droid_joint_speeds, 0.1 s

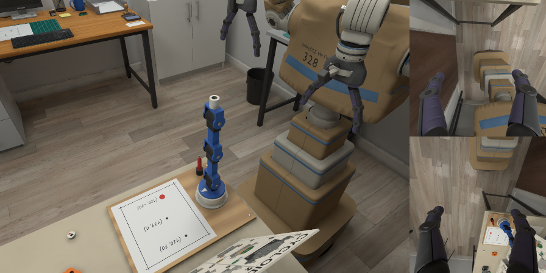R joints 156 -5 -133 69 -84 74 51, 385 -139 1102, 0 0 -100, 0 100 0, 126, tips 0 -74 146, 0 74 147. L joints 144 17 -110 96 -84 47 -107, 368 179 1025, 0 0 -100, 0 -100 0, 126, tips 0 75 146, 0 -74 147. Torso joints 378. Base. Camera 946 435 1422, -46 -61 -65, -80 60 0

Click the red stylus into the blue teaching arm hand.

[0.01, 0.03, 0.04, 0.03, -0.02, -0.03, 0.01, 0.00, 0.000, 0.000, 0.000, 0.000, 0.000, 0.000, 0.01, 0.01, 0.02, 0.02, 0.00, 0.00, 0.02, 0.00, 0.000, 0.000, 0.000, 0.000, 0.000, 0.000, 0.000, 0.185, -0.039, 0.22]
